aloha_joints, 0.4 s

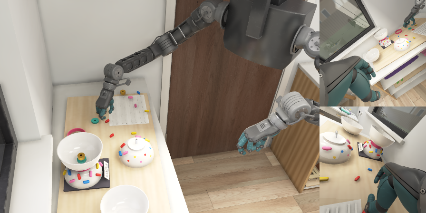R joints 6 41 0 83 55 -55 -22, 545 -463 79, 1 3 -100, 97 23 2, 21, tips 17 22 106, 17 71 107, 6 43 74, -10 40 66. L joints 32 51 -22 115 66 -79 -2, 518 241 313, 0 0 -100, -77 64 0, 40, tips 15 -19 125, 23 -74 125, 6 -74 125, -10 -40 66. Torso joints 458. Base. Camera 1408 492 1183, -62 -46 -63, -62 78 4
[0.554, 0.896, -0.391, 2.011, 1.159, -1.378, -0.040, 0.42, 0.015, -0.019, 0.125, 0.023, -0.074, 0.125, 0.006, -0.074, 0.125, -0.010, -0.040, 0.066, 0.099, 0.711, 0.003, 1.454, 0.967, -0.960, -0.378, 0.22, 0.017, 0.022, 0.106, 0.017, 0.071, 0.107, 0.006, 0.043, 0.074, -0.010, 0.040, 0.066, 0.458, 0.000, 0.000, 0.000]

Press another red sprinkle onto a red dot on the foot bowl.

[0.553, 0.895, -0.392, 2.012, 1.157, -1.377, -0.038, 0.41, 0.015, -0.019, 0.124, 0.023, -0.074, 0.125, 0.006, -0.075, 0.125, -0.010, -0.040, 0.066, 0.154, 0.573, -0.086, 1.431, 0.623, -0.892, -0.067, 0.22, 0.017, 0.022, 0.106, 0.017, 0.071, 0.107, 0.006, 0.043, 0.075, -0.010, 0.040, 0.066, 0.458, 0.000, 0.000, 0.000]
